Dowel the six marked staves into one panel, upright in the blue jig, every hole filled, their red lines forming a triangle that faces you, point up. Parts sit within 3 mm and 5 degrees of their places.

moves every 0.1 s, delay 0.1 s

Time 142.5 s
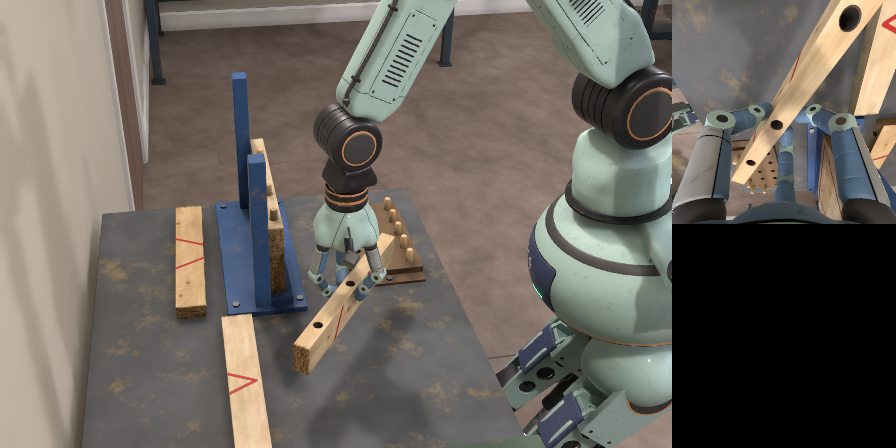C534 R506691496501600500408500540024t500477647i514511645m487512645e554557514

R485477550501485500500
R485477550501485500500
R485478549501485500500
R484477550501485500500i495492496m505491496
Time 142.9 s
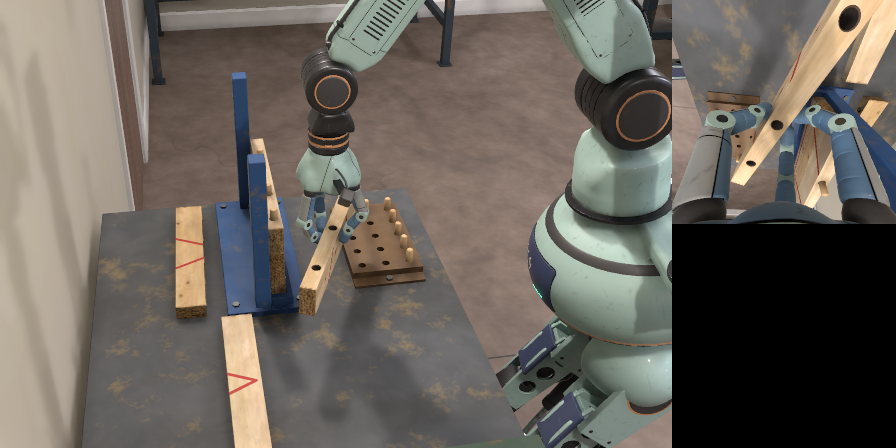C534 R500681517500600500402500519023t500477647i513512644m488512644e558553524

R485477550501486500500
R485478549501486500500
R486480546500486500500
R488482540500487500500
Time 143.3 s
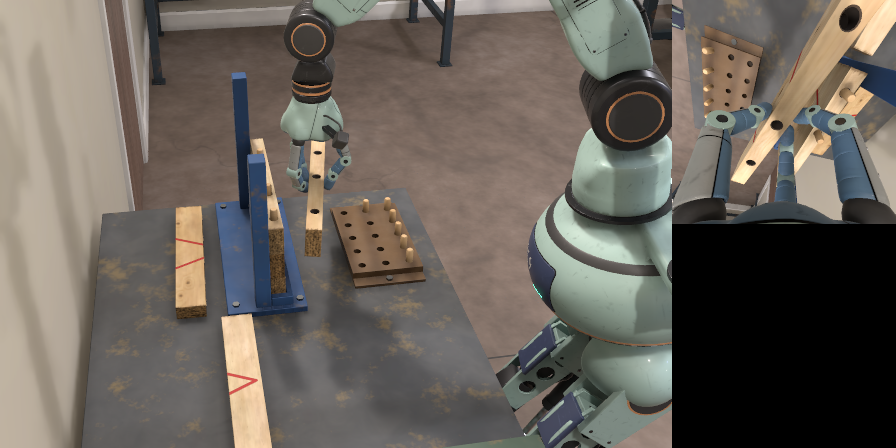C534 R493671539500600500400500497023t500477647i513511644m488511644e559552532

R491486532501490500500
R493490522501494500500i496491496m504490496
R496494512501497500500
R498497504
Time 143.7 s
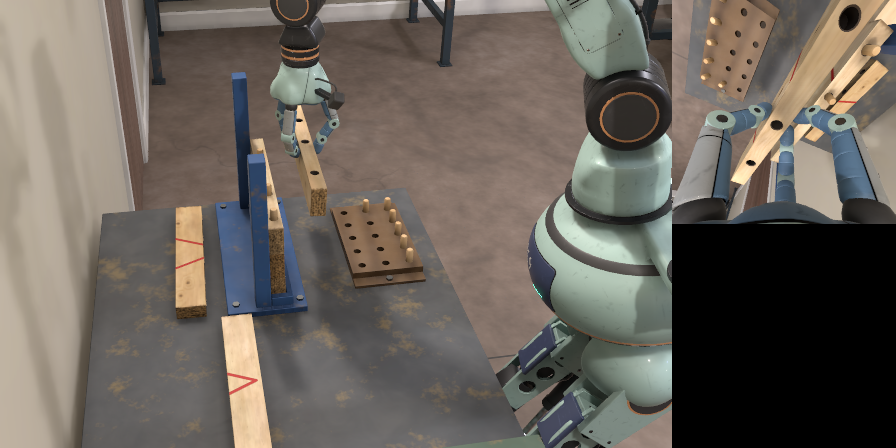C534 R489665554500600500402500482022t500477647i513511644m488511644e559553537

R500499501i495493497m506493496
R500499500500500500500
hold
hold
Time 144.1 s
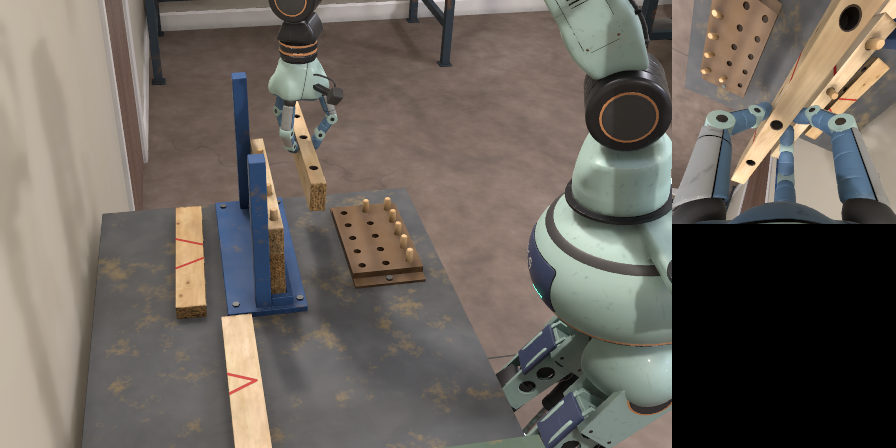C534 R488664555500600500402500480022t500477647i513511644m488512644e559553537

R491498498501500499500
R482497496501500498500
R475496495501500497500
R473496495501500496500
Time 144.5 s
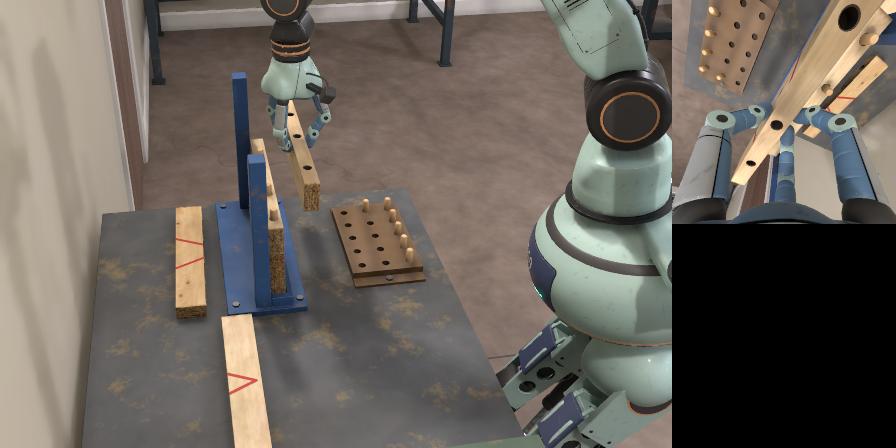C534 R484664554502600501402502480022t500477647i513511644m488512644e556555537

R475499495
R479503495500500499500
R487506497
R493509499
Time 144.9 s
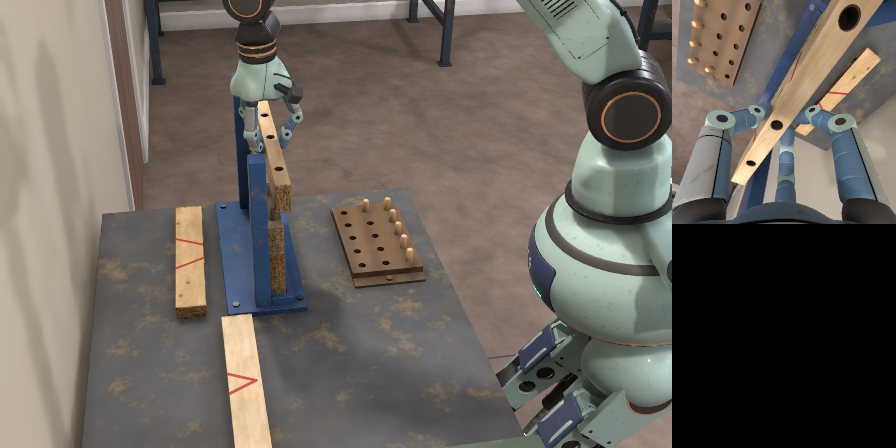C534 R474663552506600502402506480022t500477647i513511644m488512644e547561537

R498510500
R500511500i495492496m505491496
R500510500
R500509500
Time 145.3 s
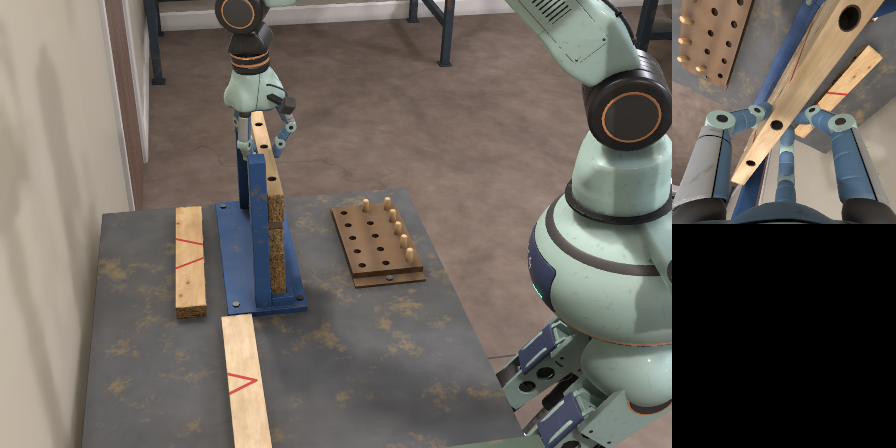C534 R472668551506600502402506480022t500477647i512511644m488512644e544564537

hold
hold
hold
R500499501
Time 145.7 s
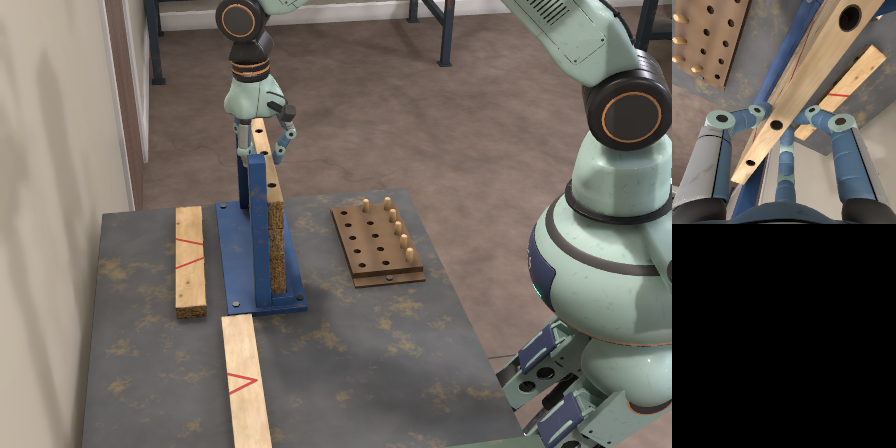C534 R472670551506600502402506480022t500477647i512511644m488511644e544565537

hold
R500499500
hold
hold
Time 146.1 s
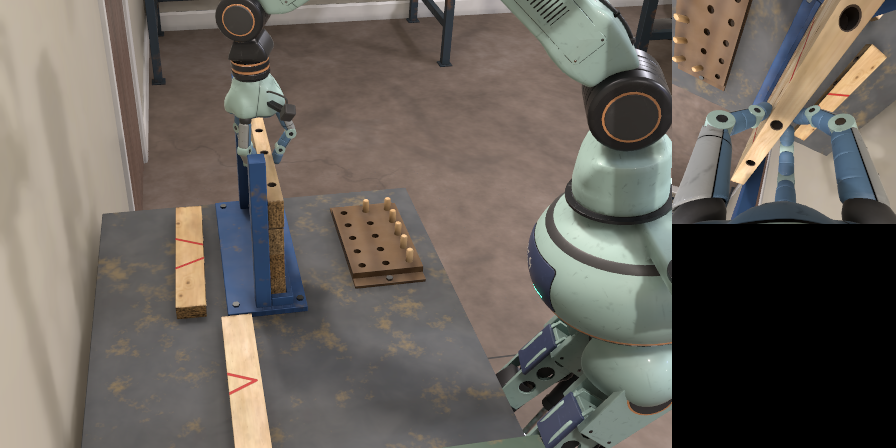C534 R472670552506600502402506480022t500477647i512511644m488511644e544565537

hold
R500500500t500511496i496494497m504494497
Rt500504499i499498499m501498499
Rt500499500i501501500m499500500
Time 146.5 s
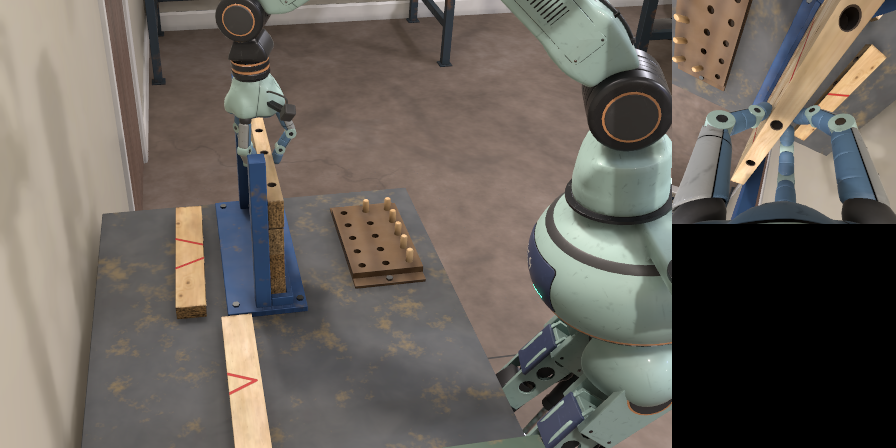C534 R472670552506600502402506480022t500477647i512511644m488511644e544565537

Rt500497499i503501500m497501500
Rt500495499i505502500m495502500
Rt500494499i510503501m489504501
Rt500496500i510502502m489503502
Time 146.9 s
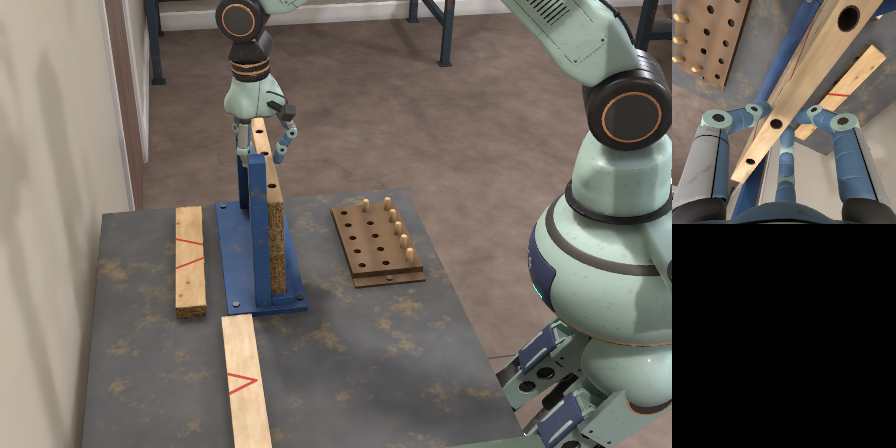C534 R472670552506600502402506480028t500473647i515513644m486513644e544565537

Rt500499500i508501502m492501502
hold
Rt500501500i502500501m498500501
R500499500
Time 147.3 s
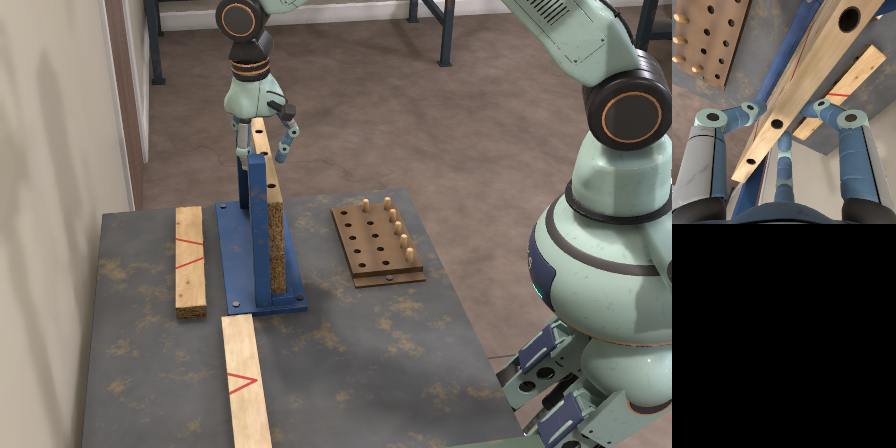C534 R472670552506600502402506480043t500469647i525515646m475515646e544565537

R500498500
R500496500
R500488500
R501481501
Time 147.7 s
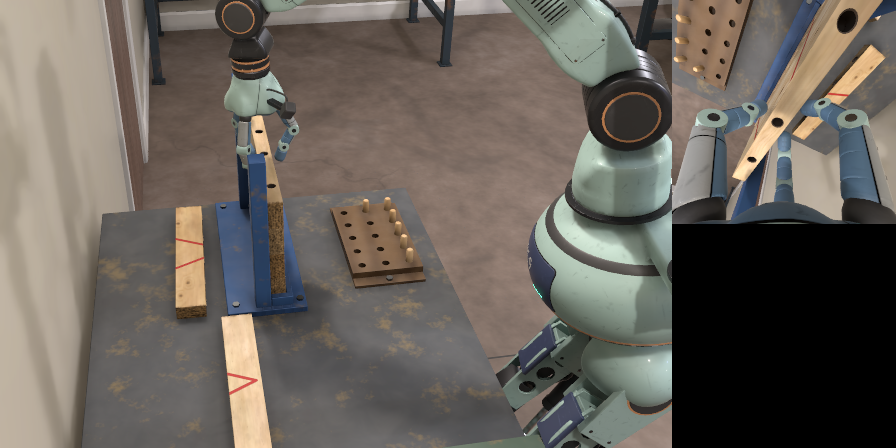C534 R472669552506600502402506480044t500470647i526515646m475515647e544564537

R505479503500499500500
R512483506500496500500
R523492512500492501500
R534503519499487501500
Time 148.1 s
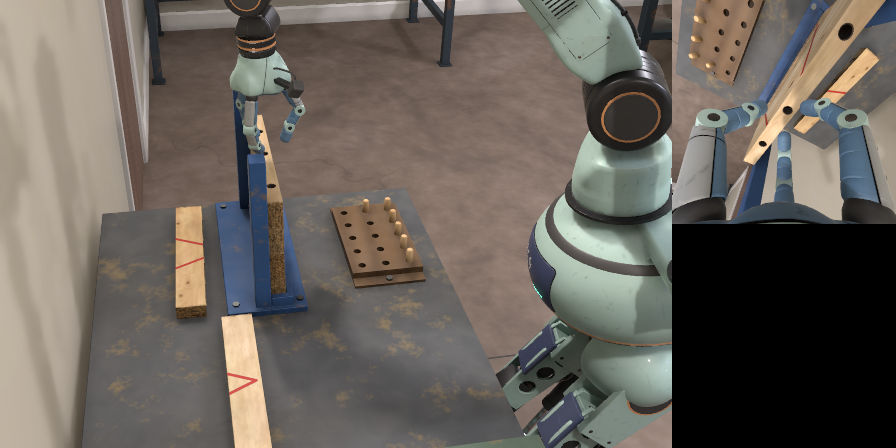C534 R476661554505600502403505476044t500470647i526515646m475515647e549560537

R538515523499484501500
R538525524499482501500
R535531523499481501500
R534534523499481501500
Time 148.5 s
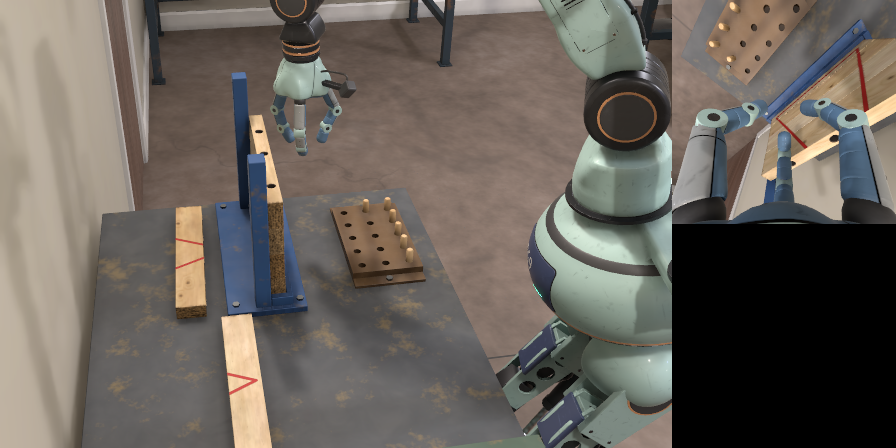C534 R492669564502600501412502453044t500470647i526515646m475515647e557554540

R533535523499482500500
R533535523500482500500
R533536523500481501500
R532536522500482501500
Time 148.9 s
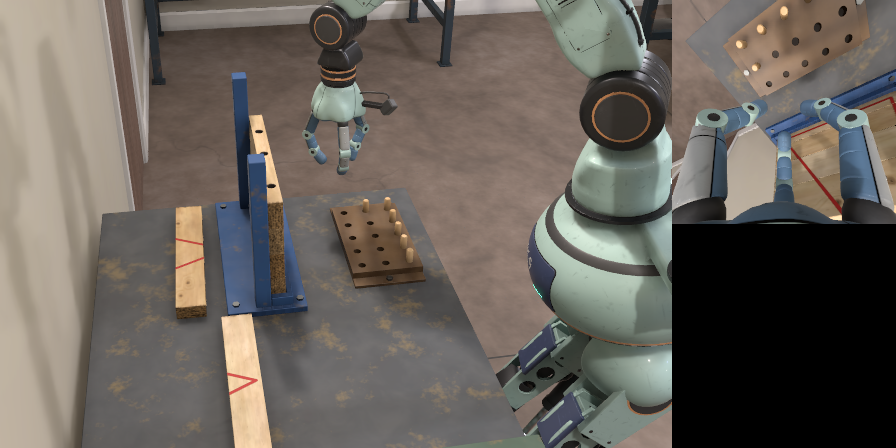C534 R506684574501600500428501430044t500470647i526515646m475515647e557555546

R527532518500485500500
R520529513500489500500
R512525508501493500500
R504518503
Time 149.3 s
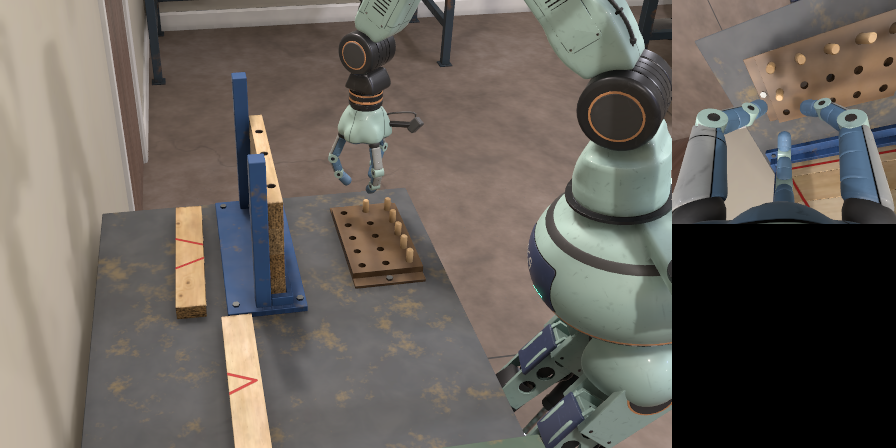C534 R517698581500600499444500417044t500470647i526515646m475515647e554560554

R501509500
hold
R500500500
hold
R500501500
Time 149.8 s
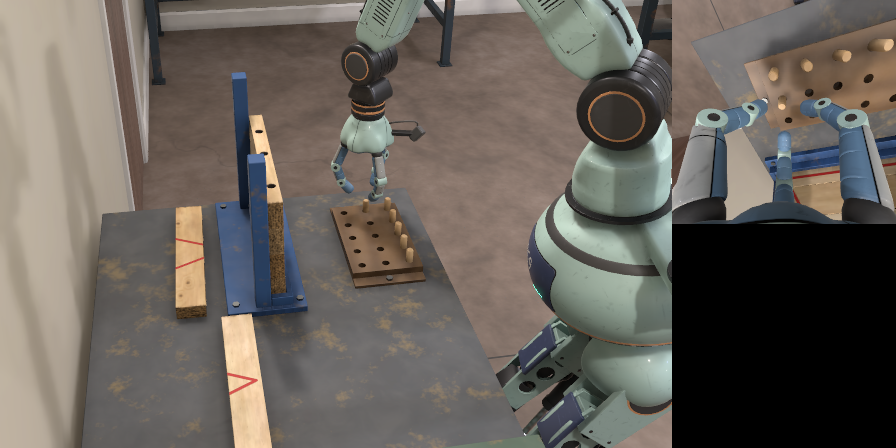C534 R517702582500600500445500417044t500470647i526515646m475515647e551563556

R501505501
R502509501
R502507501
hold
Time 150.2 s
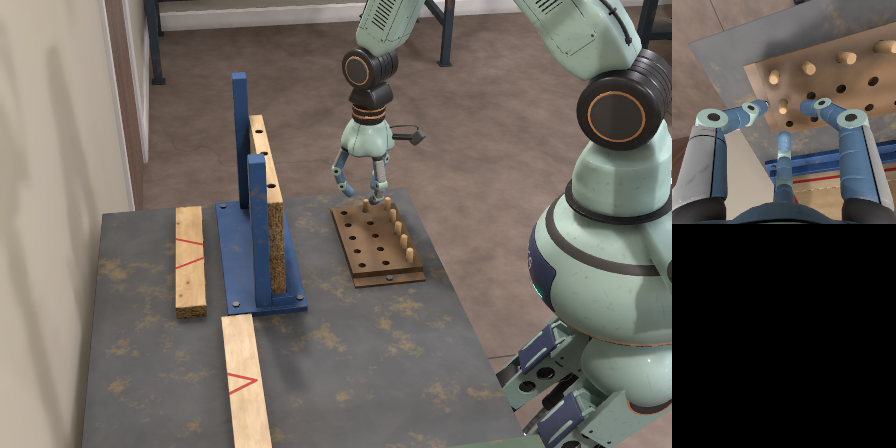C534 R518704582500600500445500417044t500470647i526515646m475515647e550564557

hold
hold
R499506499t500512500i490494500m510494500
R499511499
R499512500t500513500i490494500m510493500
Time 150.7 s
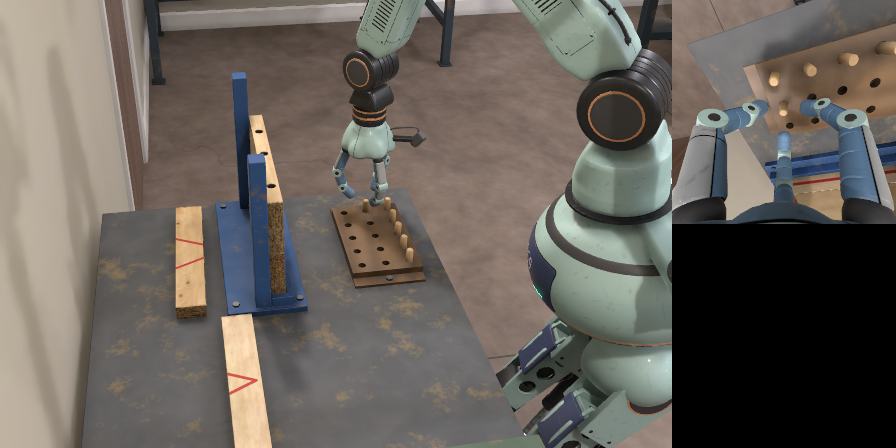C534 R518705582500600500445500417040t500473647i524514647m476514647e549565557

R500510501t500506500
R500506500t500505498i494497497m506496497
Rt500504500i496498500m504498500
R500500500m504498500
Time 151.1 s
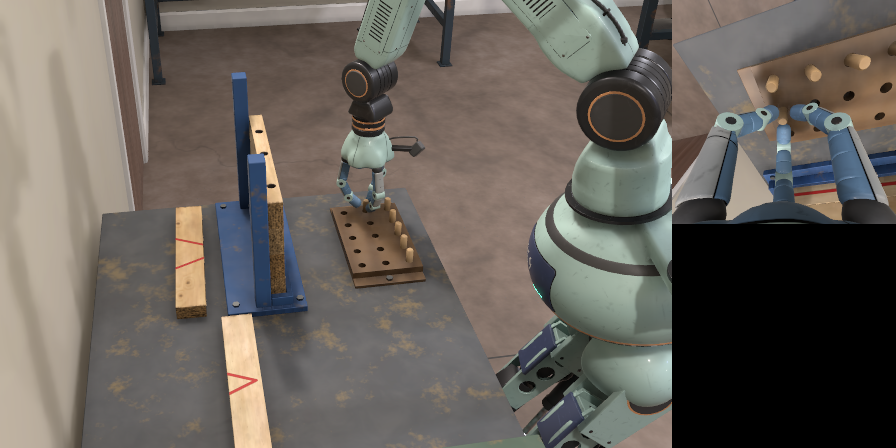C534 R518710582501600500445500417015t500485646i514508646m486508646e547568558

Ri498499501
Rt500502498i497498498m503498498
Rt500507496i492495495m508495495
Rt500509495i490494493m511494493
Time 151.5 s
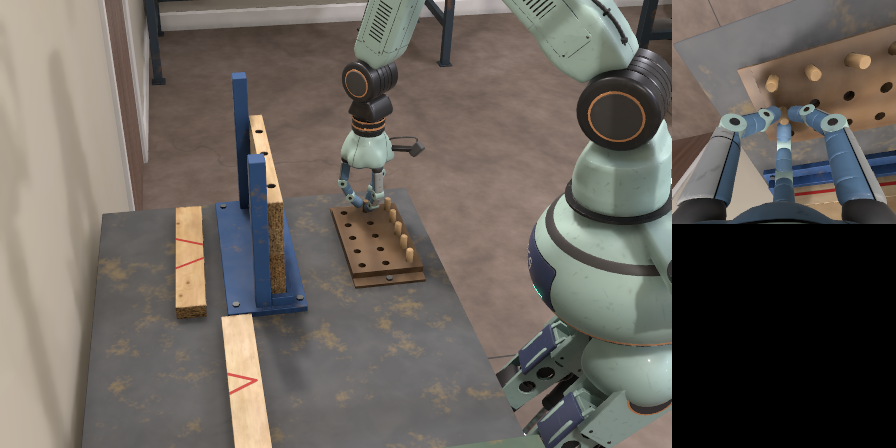C534 R518710582500600500445500417010t500487647i511507646m489506647e547568558

Rt500507496i492495495m509495494
Rm508495495
R500498500
R500490500
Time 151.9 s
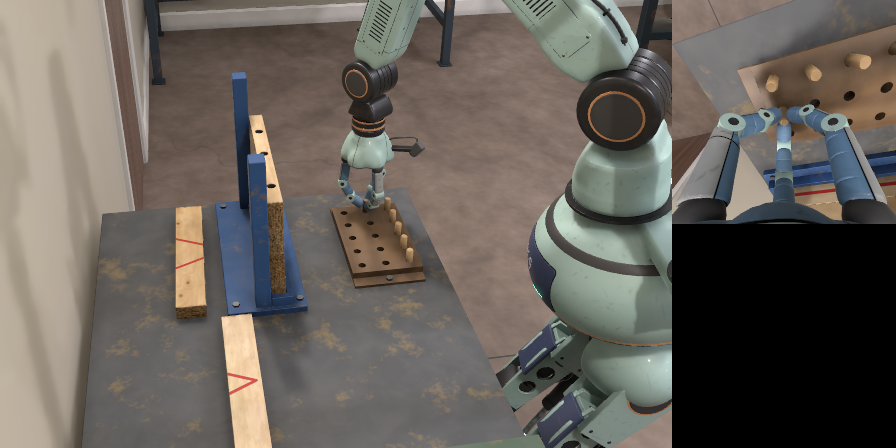C534 R518710582500600500445500417008t500488645i511506645m490506645e547568558

R499481498
R493472490
R486467480499500500500
R479463470t500507496i491495495m509495495
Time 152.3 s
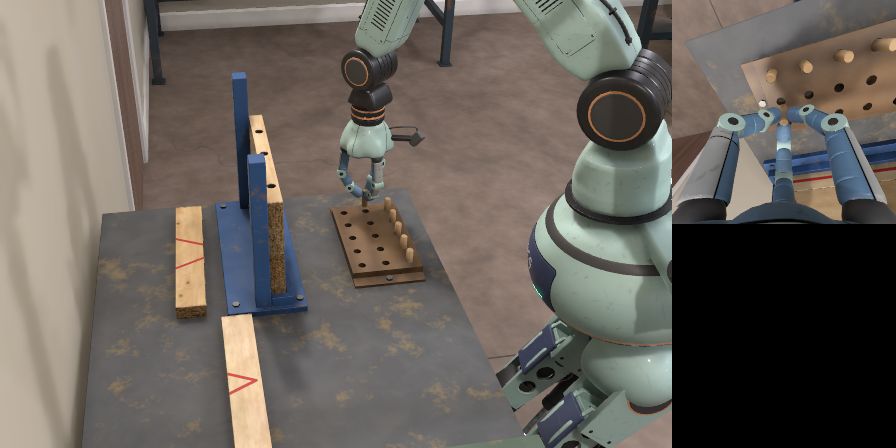C534 R516702580500600500445500417008t500488645i511506645m490505645e551563555

R473461463t500509496i490494494m510494494
R471461460t500510495i488494493m512493493
R472462459499500500500i488493493m512492492
R471462459t500510495
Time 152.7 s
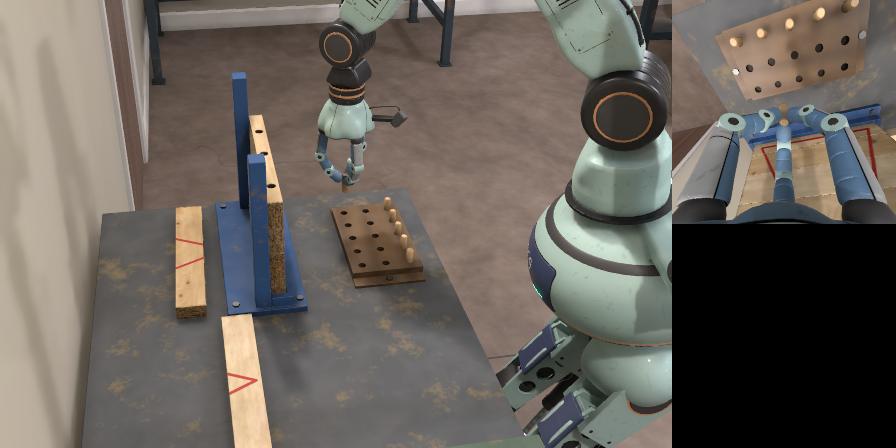C534 R506685565500600500445500417007t500489645i510506645m490506645e557555543

R470461459
R470461459
R471462459
R472466461
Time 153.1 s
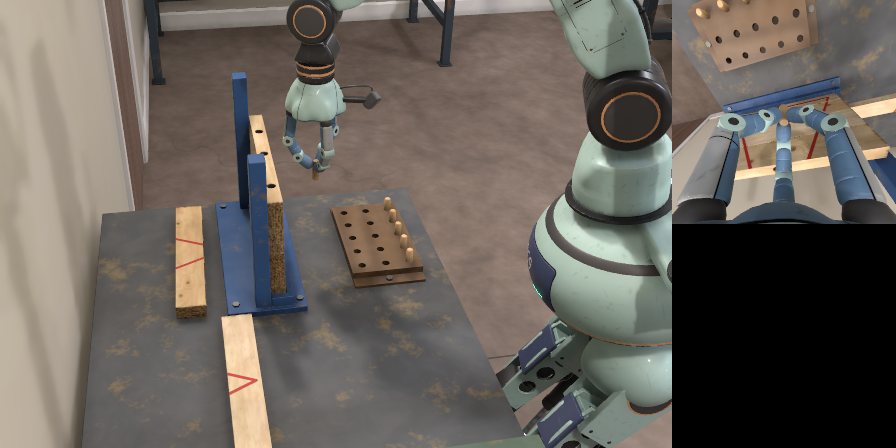C534 R493668547500600500445500417007t500489645i510506645m490505645e561551535

R472470463500500500500
R476480470
R481490477
R488502487
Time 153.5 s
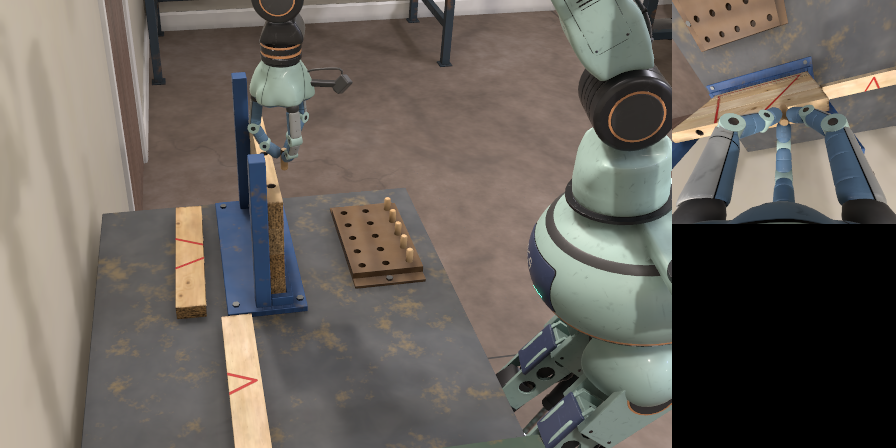C534 R482655531500600501445501417007t500489645i510506645m490505645e559552529

R494509494t500507497i493496496m507495496
R498507498
R500503500
hold
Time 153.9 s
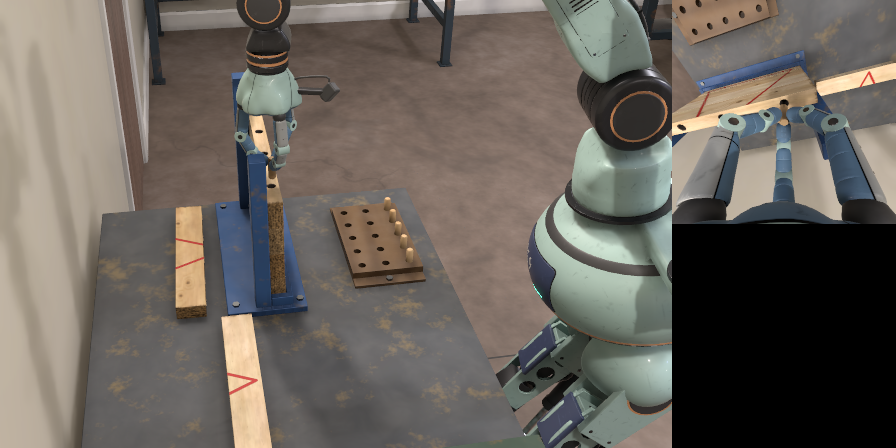C534 R478657527500600500445500417008t500489646i511506645m490505645e556554528

hold
R499504499t500505497i494497497m506496497
R498507499t500504498i496497498m505497498
R498509500i497498498m504497498
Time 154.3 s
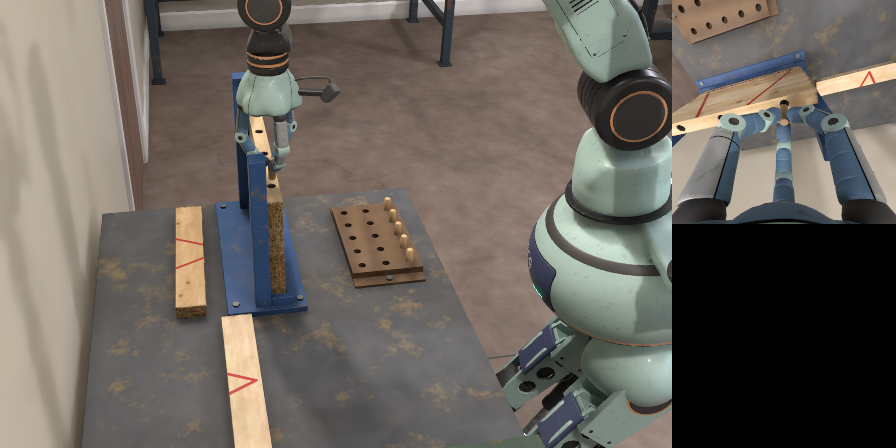C534 R478658527500600500445500417008t500489646i511506645m490505645e556554528

R499509500t500503499i497498499m503498498
R500510500i498498499
R500510500
R500509500i498499499m502498499
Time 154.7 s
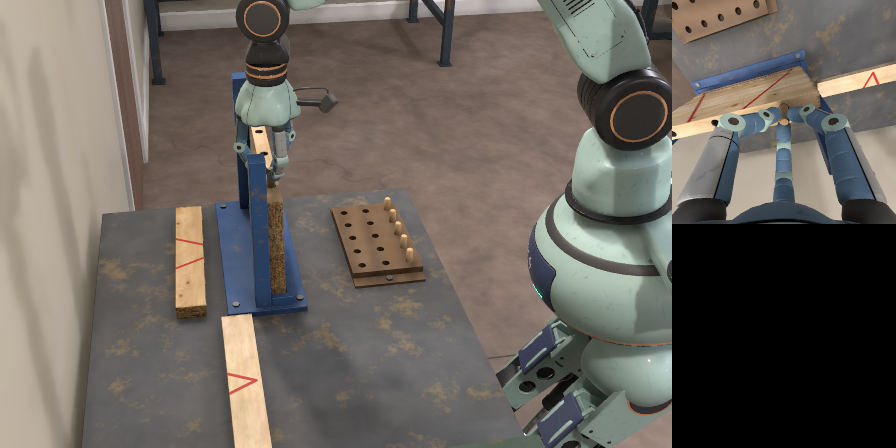C534 R478662527500600500445500417009t500488646i511506646m490506645e554556528

R501507500
R501504500
R500502500t500502499
hold
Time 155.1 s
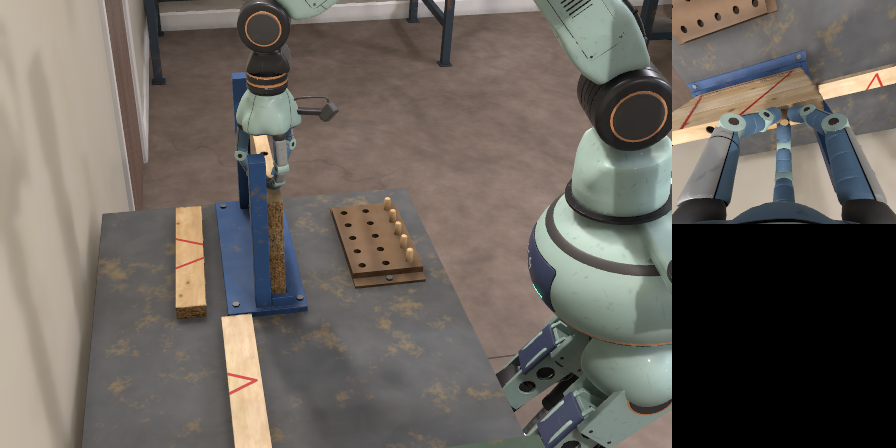C534 R478665527500600500445500417009t500488646i511507646m489506646e553556528

hold
Rm502499499
Rt500501500i499500500m501500500
Rt500499500i501501500m499501500
Rt500497500i503502500m497502500
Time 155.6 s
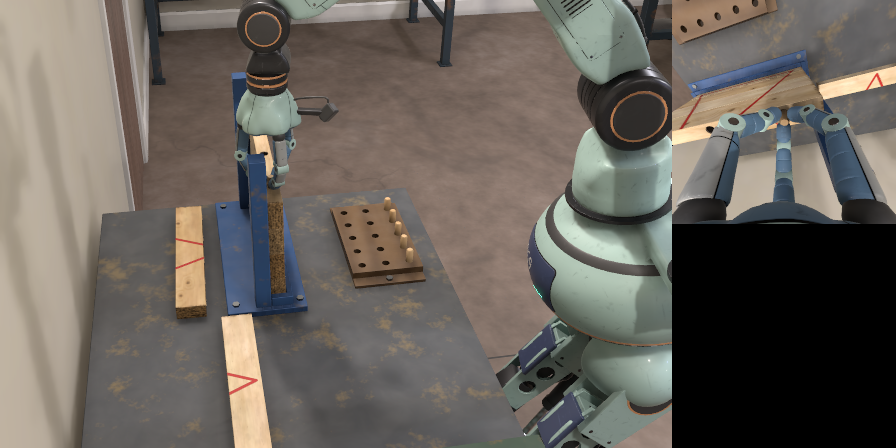C534 R478665527500600500445500417010t500488646i511507646m489506646e552557528

Rt500495500i505502500m495502500
Rt500491500i507504500m493504500
Ri505503501m494503501
Rm496503501
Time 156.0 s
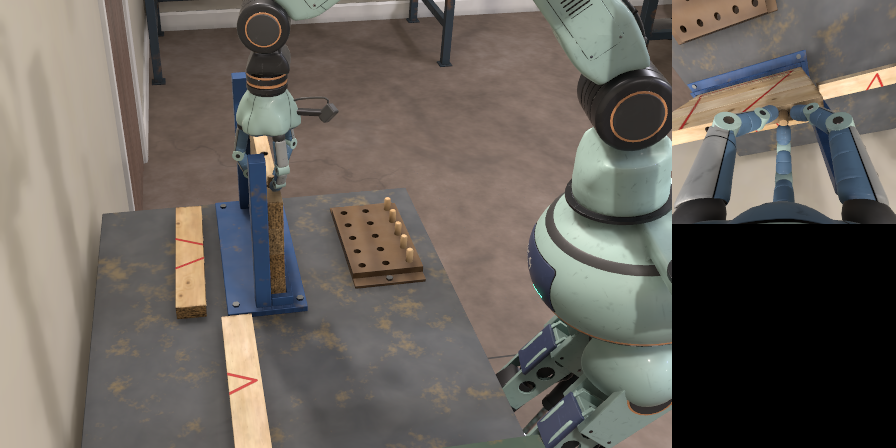C534 R478665527500600500445500417020t500482646i516509646m485508646e552557528

Ri502501501
R500499500
hold
R500498500
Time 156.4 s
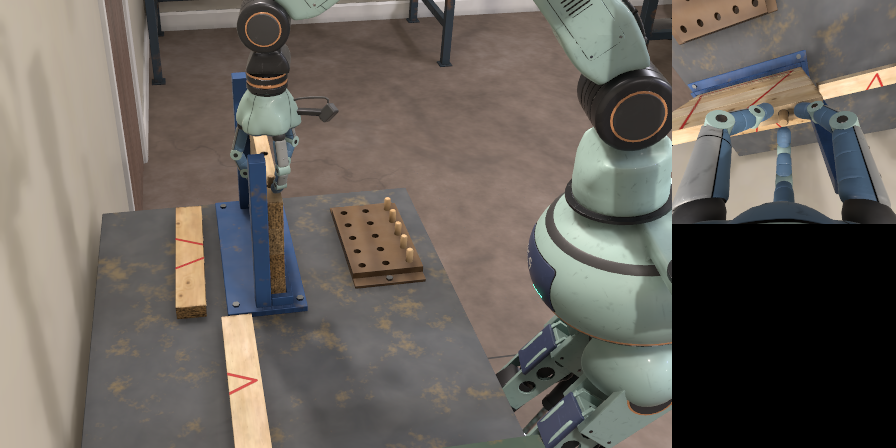C534 R478665527500600500445500417029t500478646i519511647m481511647e552557528

R500496500
R500489501
R501483501
R508484505500499500500
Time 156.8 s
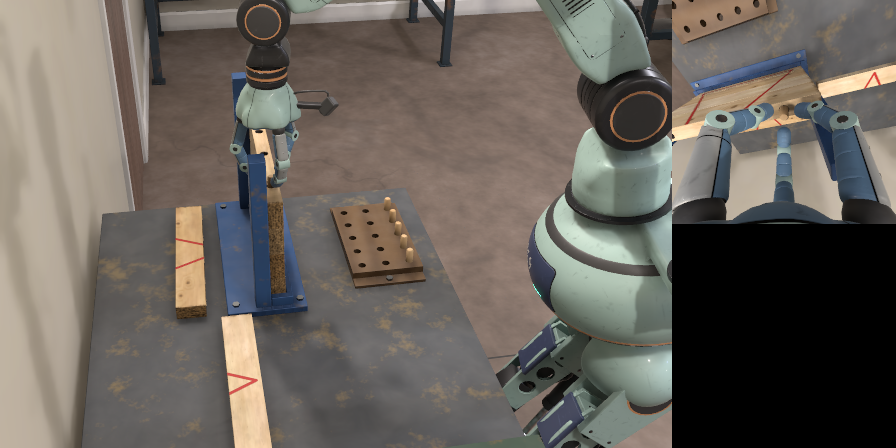C534 R478661527500600500445500417029t500478646i519511647m481511647e554556528

R515490511500498500500
R527496519499496500500
R538502526500495500500
R546506530500494500500
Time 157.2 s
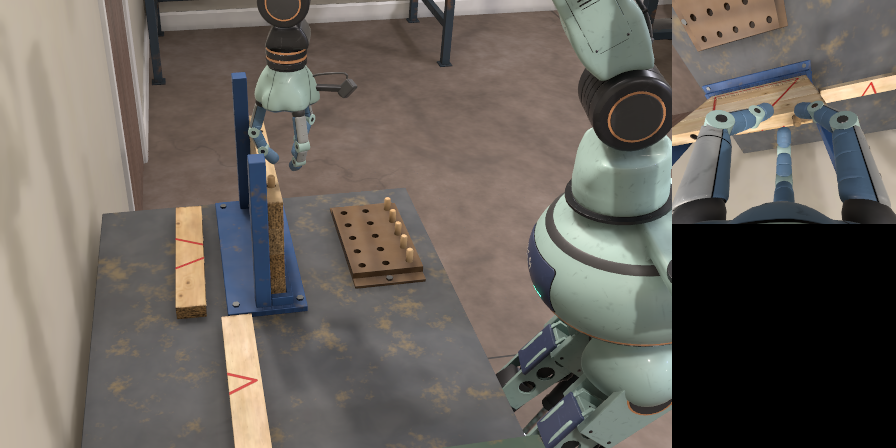C534 R487658533500600499448499414029t500478646i519511647m481511647e560551530

R548508531500493499500
R548509531500493499500
R547509530501494499500
R548509530501494499500
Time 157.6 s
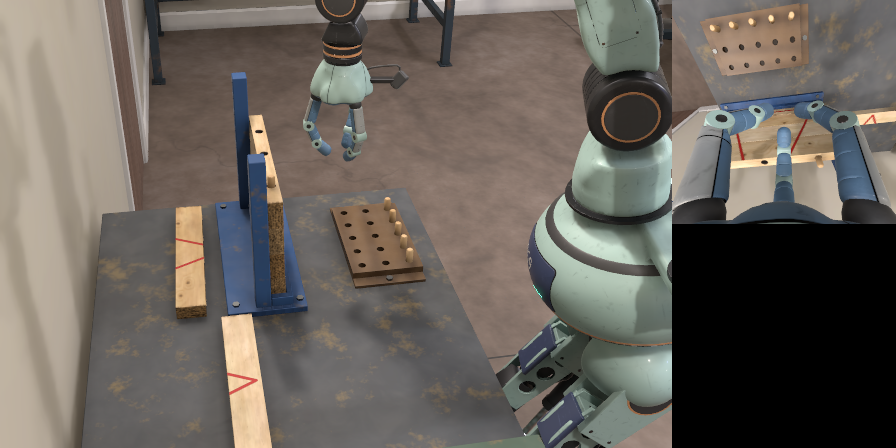C534 R507662547500600499457499410029t500478646i519511647m481511647e573545533

R546509529501493499500
R541508526501494500500
R534507522501495500500
R524505516501497499500
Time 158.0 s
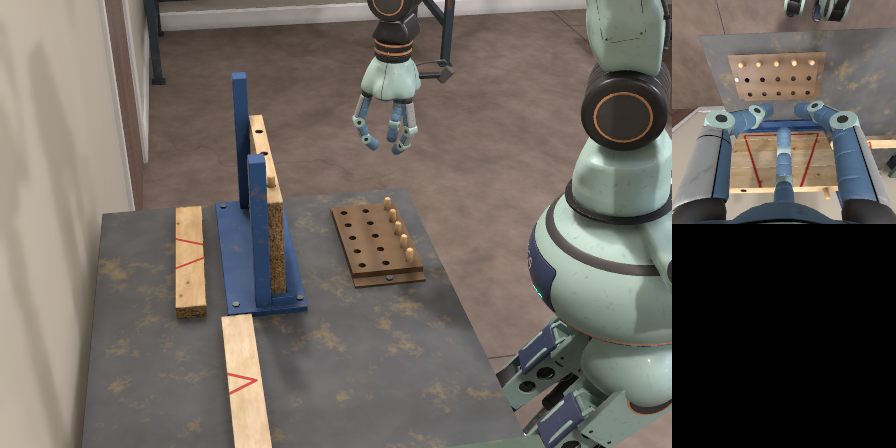C534 R526665559499600499466499406029t500478646i519511647m481511647e583541534

R516503511501498499500
R508501506
hold
hold
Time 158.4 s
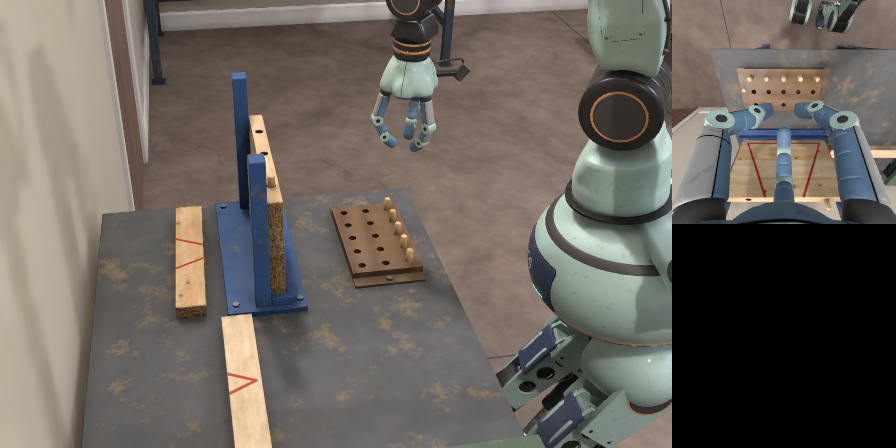C534 R532666563500600500468500405029t500478646i519511647m481511647e586540534

hold
R500503500
R501508500500500499500e499508500
R501514500e501516499
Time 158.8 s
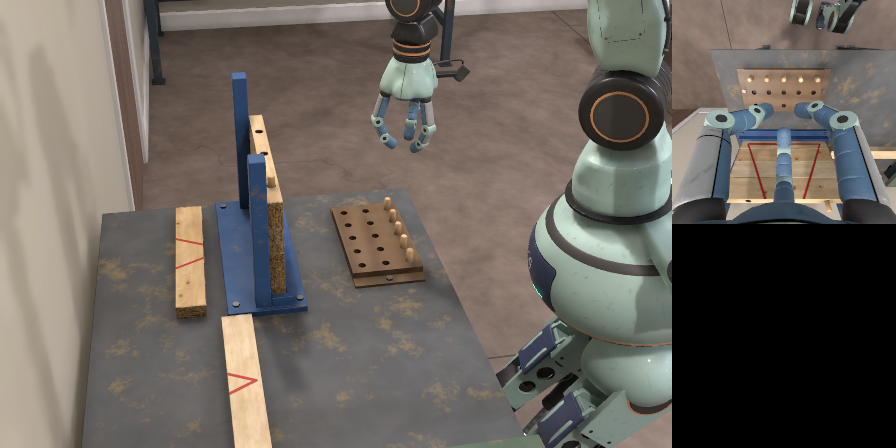C534 R532667563500600500468500405029t500478646i519511647m481511647e585541534

R501520500e501522499
R501524500e499523500
R499524500e499523500
R499522500e500522499
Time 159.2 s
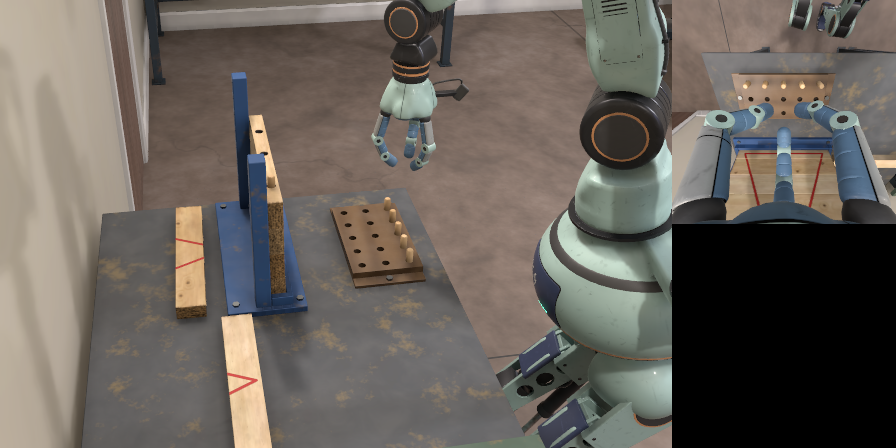C534 R533677563501600500468500405029t500478646i519511647m481511647e585549534

R499520500e501521499
R499521500e500521499
R499522499e499521500
R499522499e499521500
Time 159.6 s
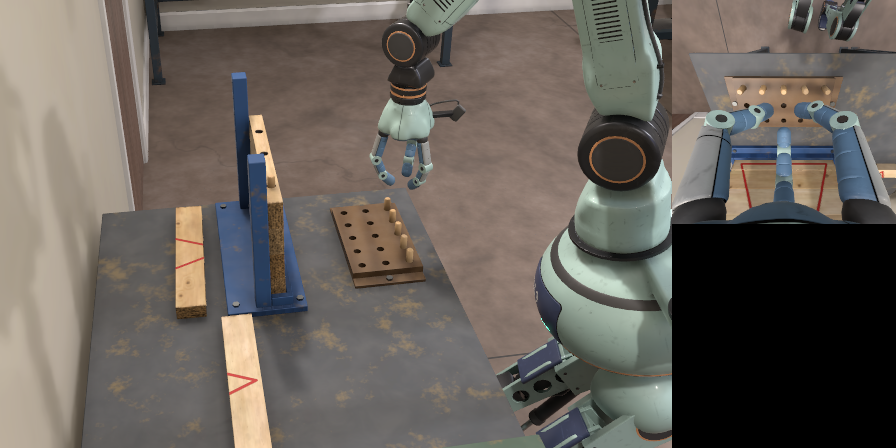C534 R533686563501600500468500405029t500478646i519511647m481511647e584558534

R500520500e500520499
R500520500e500520499
R500519500e500520499
R499516500e503519497
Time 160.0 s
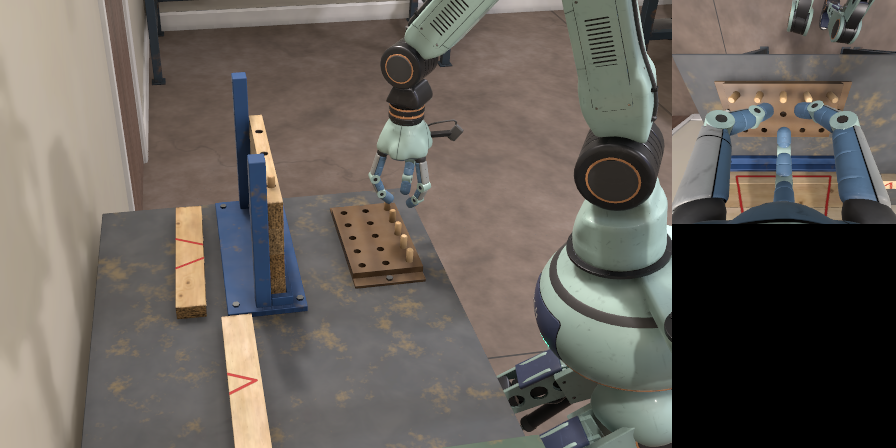C534 R532695563501600500468500405029t500478646i519511647m481511647e584567534

R500508500e504513497
hold
hold
hold
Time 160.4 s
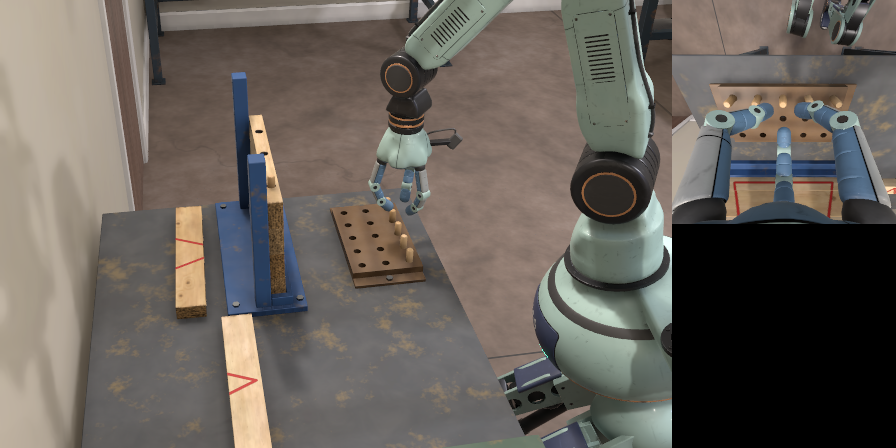C534 R532698563501600500468500405029t500478646i519511647m481511647e585573533

hold
hold
R499508500500500501500
R498514500
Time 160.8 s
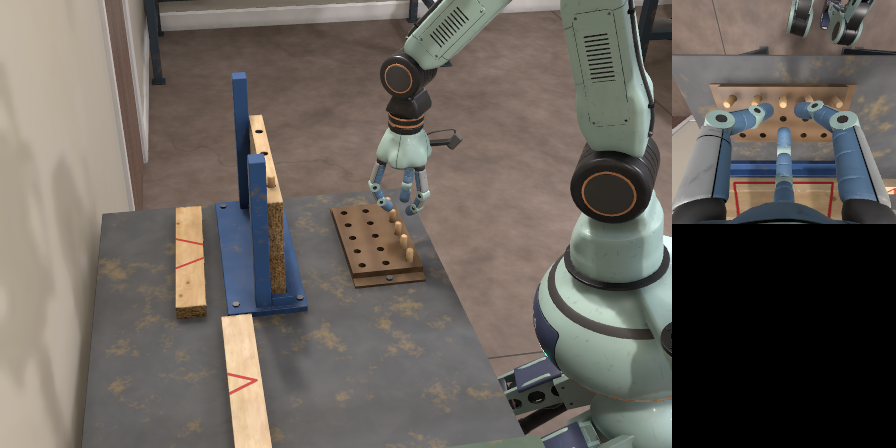C534 R532699563500600500468500405029t500478646i519511647m481511647e585573533

R498515500
R499513500
R500508500
hold
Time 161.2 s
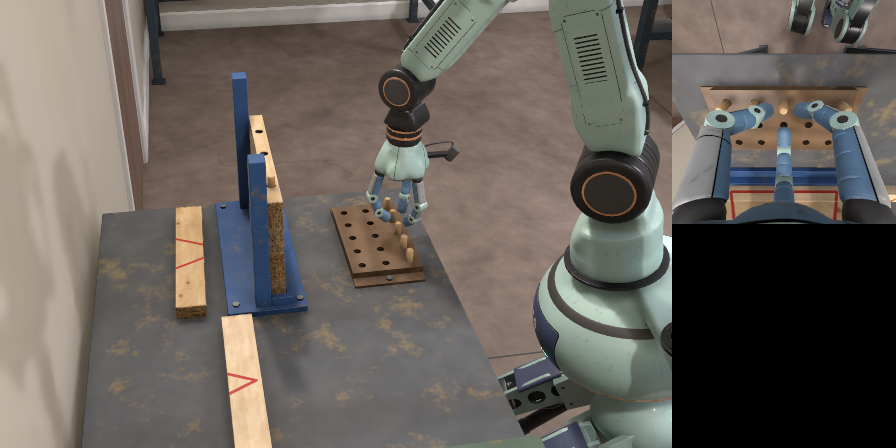C534 R532705563500600500468500405029t500478646i519511647m481511647e580574535

hold
hold
R500506500t500511501i491495500m509495500
R500511500t500502499i495497498m504497498
R500512500t500503500i496498500m503498500
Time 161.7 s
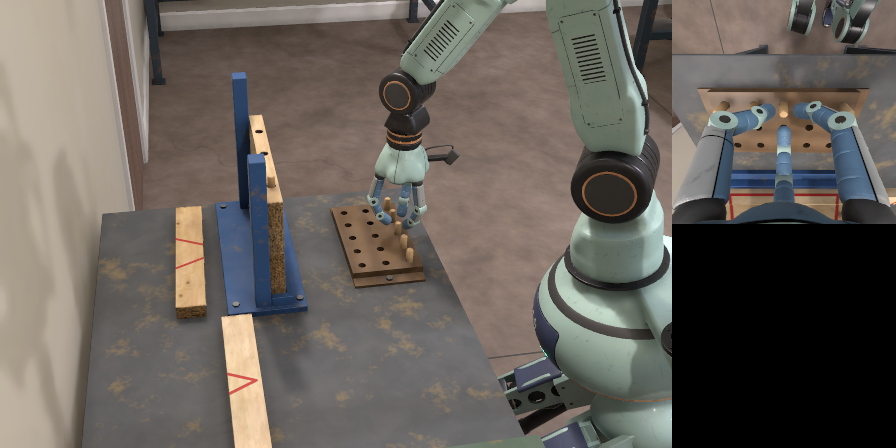C534 R532707563500600500468500405018t500484647i515508647m486508647e578575536

R500510500t500505500i495497500m504498500
R500506500t500503501i497498501m503499501
Rt500505500i496498500m504498500
Rt500504498i494497497m505497497
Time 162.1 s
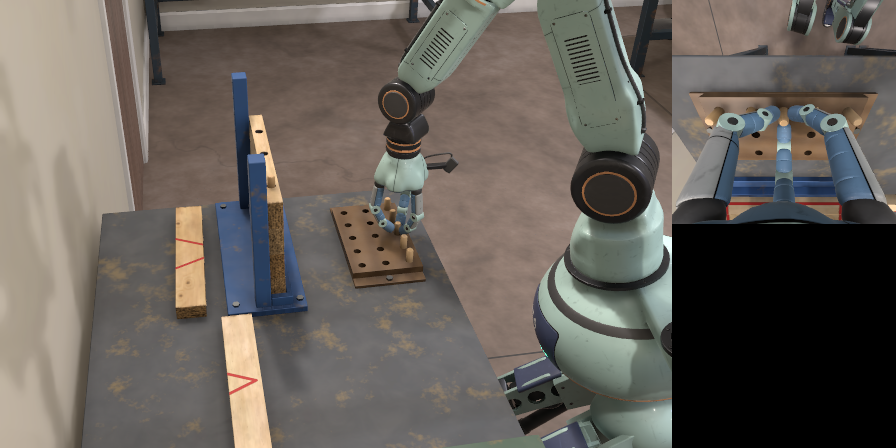C534 R532710563500600500468500405012t500486647i511507647m488507647e576576537

R500499500t500509496i489493494m511493494
R500492500t500512493i484491489m516491490
R499484500i485491490
R497482500
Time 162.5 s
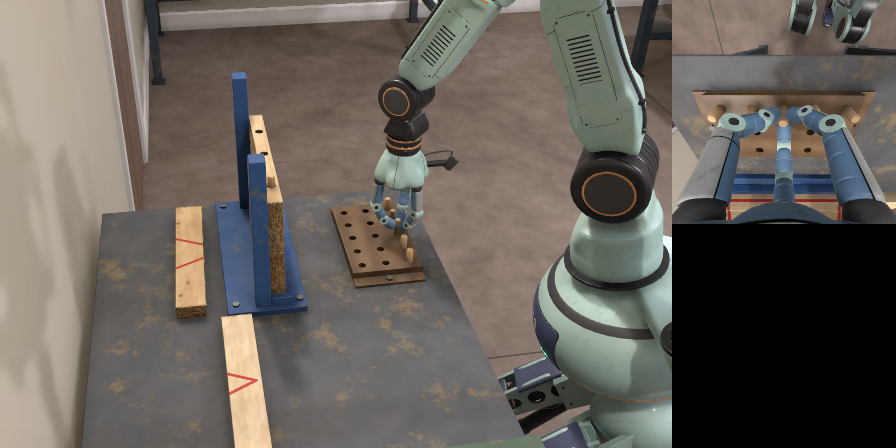C534 R532708563500600500468500405007t500488646i509505646m490506646e577576536

R494483501
R488482502
R481479503
R469472505499500500500
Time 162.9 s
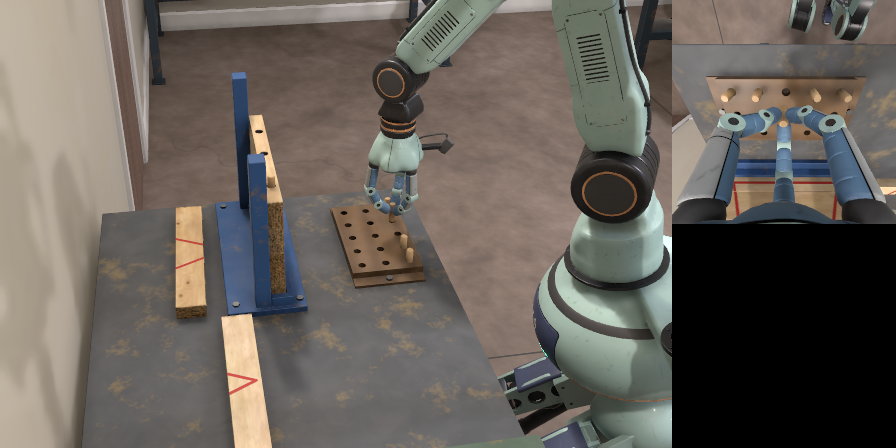C534 R528699564500600500468500405007t500488646i509505646m490506646e581574534

R460465507
R455462508
R453461507
R452461507
